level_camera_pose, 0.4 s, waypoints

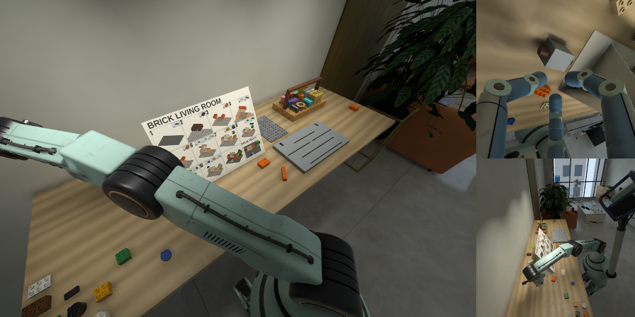R -385 470 330, 41 88 22, 77 -47 44, 27, tips 0 -21 147, 19 11 146, -18 11 146. Base. Head -36 49. Camera 1529, 0 75 66, 100 0 0
R404618332541588522577453544027t500500500i500500500m500500500 B500500500 E500500

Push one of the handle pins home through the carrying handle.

R403638334541588523577453543027i500500501m499500501
